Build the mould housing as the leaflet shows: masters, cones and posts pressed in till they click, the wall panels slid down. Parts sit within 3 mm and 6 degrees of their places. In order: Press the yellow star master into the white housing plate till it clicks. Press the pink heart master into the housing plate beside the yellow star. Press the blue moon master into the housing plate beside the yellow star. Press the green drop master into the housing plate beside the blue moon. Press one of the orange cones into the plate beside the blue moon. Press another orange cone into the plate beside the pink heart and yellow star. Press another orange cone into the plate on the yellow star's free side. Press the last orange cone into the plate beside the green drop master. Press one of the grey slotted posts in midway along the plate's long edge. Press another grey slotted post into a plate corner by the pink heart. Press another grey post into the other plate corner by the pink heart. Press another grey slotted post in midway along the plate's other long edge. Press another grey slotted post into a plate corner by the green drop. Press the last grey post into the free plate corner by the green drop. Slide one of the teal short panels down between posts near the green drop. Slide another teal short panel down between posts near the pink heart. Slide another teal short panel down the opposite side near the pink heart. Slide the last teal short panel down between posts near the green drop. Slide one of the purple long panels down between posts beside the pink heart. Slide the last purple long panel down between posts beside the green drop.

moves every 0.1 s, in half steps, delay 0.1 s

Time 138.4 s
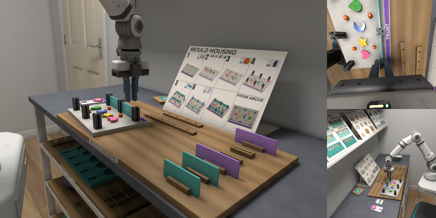C517 R476551440499600500582501557018e434433380

R557500396498496500500
R557502394498496500500
R559500395498496500500
R559500395498494499500
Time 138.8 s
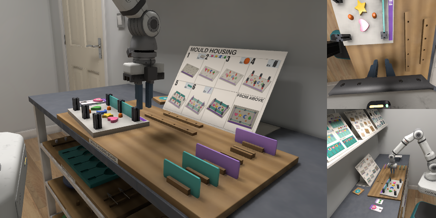C517 R488551418498600500580501559020e438430369

R559500395
R559500395500496500500
R557500396500496500500
R558500398498496499500
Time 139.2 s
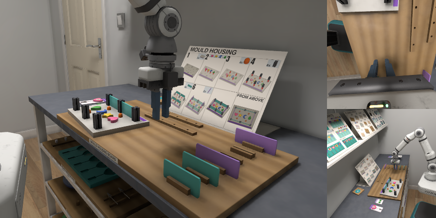C517 R501551396498600500578501562020e442429360

R556500400498496499500
R552502409498496500500
R547506419498496500500
R539510431
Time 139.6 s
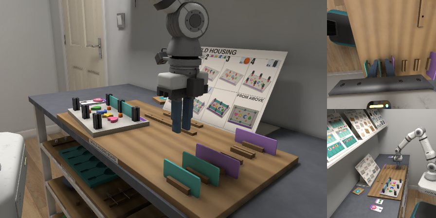C517 R513551375498600500577501564020e447429353

R532514445
R524522461500498498500
R513526478
R506522490
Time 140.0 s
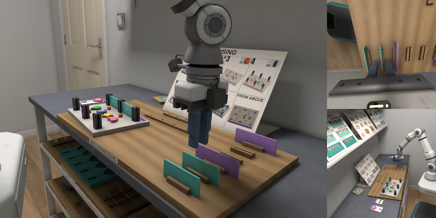C517 R520554363499600500576501566020e453432349

R501514498
hold
hold
R500500500
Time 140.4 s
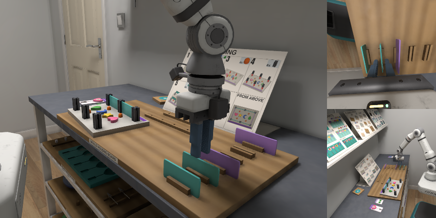C517 R521557361499600500575501566020e455433349

hold
R500504500500500500496
R500514500
R500526498
R500530498500502500500
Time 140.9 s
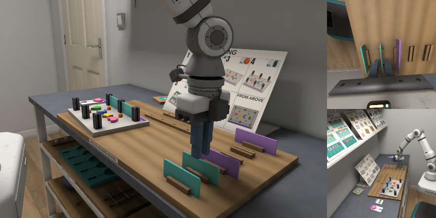C517 R521559361499600500575501566016e456433349

R500528500
R500522500
R500514500
R500508500
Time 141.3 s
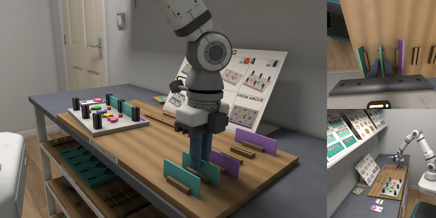C517 R521565361499600500576501565016e460436349

R500504500500500500484
hold
hold
hold
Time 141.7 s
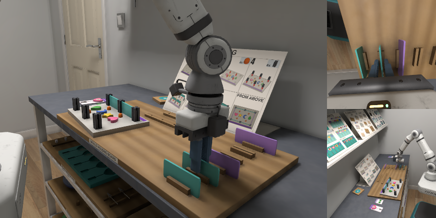C517 R521566361499600500576501565015e460436350

hold
hold
R500492500
R500476500
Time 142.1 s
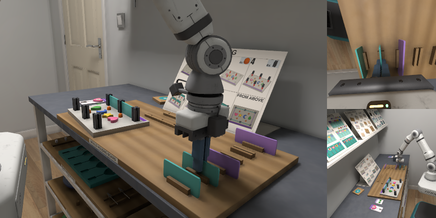C517 R521566361499600500576501565003e460436350

R497454503
R491430506
R476418520500502500500
R451422543
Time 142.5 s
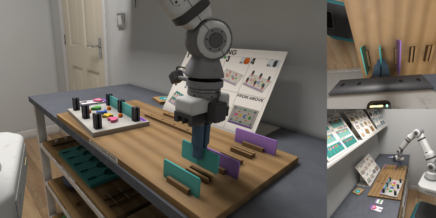C517 R520557362499600500576501565003e454432349

R429442564500504500500
R415470576
R410492581500504502500
R409500583
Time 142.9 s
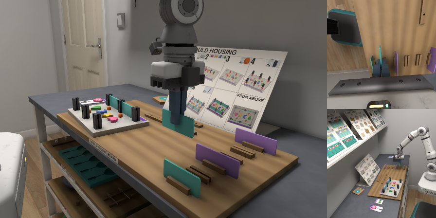C517 R506544374500600499577501563003e438425350

R407500586500504502500
R407500586502504501500
R407502584502504501500
R407502584502504501500
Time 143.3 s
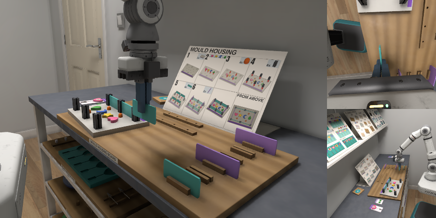C517 R487544392499600499579501561003e428423354

R407502584500504502500
R409500585500504502500
R411500583502504501500
R416502578
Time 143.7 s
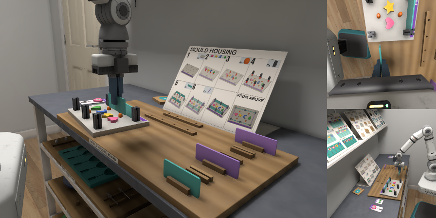C517 R467544410499600499581501559003e422423358

R424502569502502501500
R436504560
R446508550500502502500
R458514539
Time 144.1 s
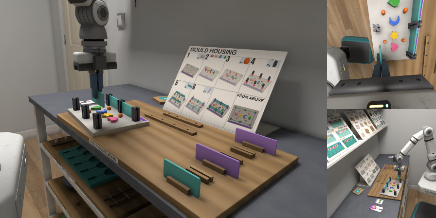C517 R450544425499600499582501557003e418423363

R472516529
R487518513
R497514503
R500508500
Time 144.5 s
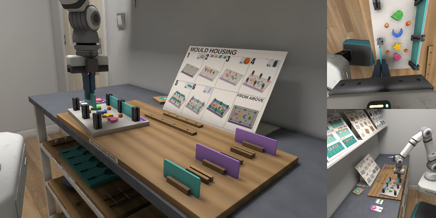C517 R444547431499600499582501557003e418425368

hold
hold
hold
R500504500
R502510500
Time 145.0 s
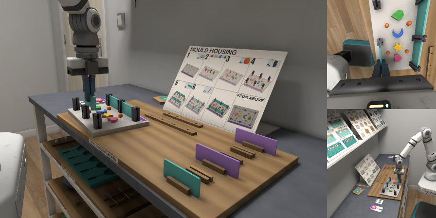C517 R444549431499600499582501557003e418425369

R502512500
R500510498
R500508498
R500508500502500500500
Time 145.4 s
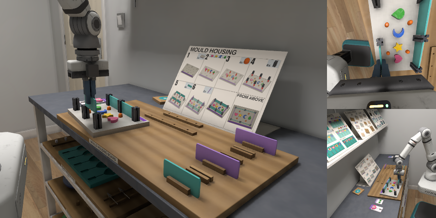C517 R444551431499600499582502557003e419425370

R500506502
hold
R500500500
hold
